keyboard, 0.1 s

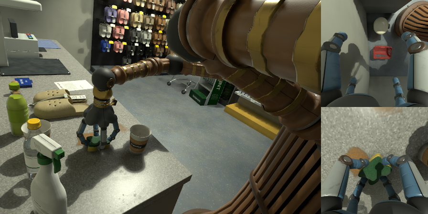R -151 542 636, 0 100 0, 48 0 -88, 50, tips 0 -35 177, 40 0 178, 0 35 177, -40 0 178. L 144 265 -16, 0 100 0, 11 0 99, 195, tips 0 110 179, 110 0 179, 0 -110 179, -110 0 179. Camera 1475, 10 45 89, 98 -22 0

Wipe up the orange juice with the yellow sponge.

R> a1 w10 x15
